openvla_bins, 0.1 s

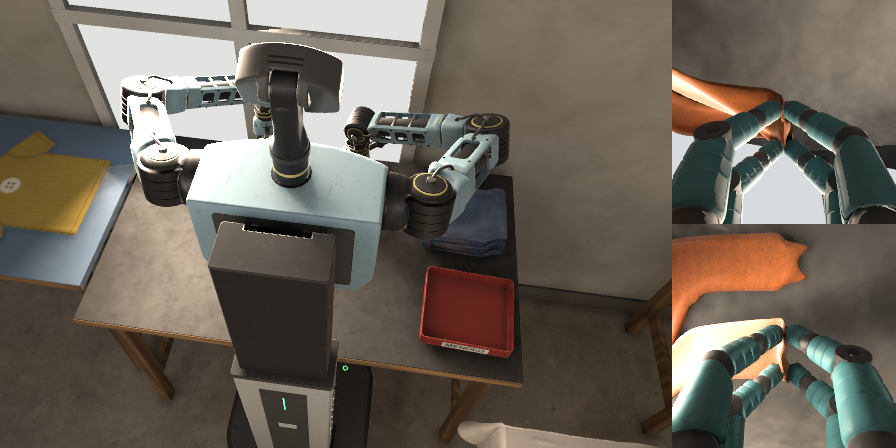R 44 -118 1523, -7 52 85, 55 73 -41, 0, tips 19 -7 132, 19 8 133, -19 9 132, -19 -7 132. L -172 -210 1582, 6 58 81, -100 3 5, 0, tips 19 6 132, 19 -9 132, -19 -8 132, -19 8 132. Base. Camera 2048, 2 -57 -82

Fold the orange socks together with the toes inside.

130 127 129 133 130 127 0 128 128 128 128 128 128 128 128 128 128 128 128 131 127 129 133 130 127 0 128 128 128 128 128 128 128 128 128 128 128 128 128 128 128
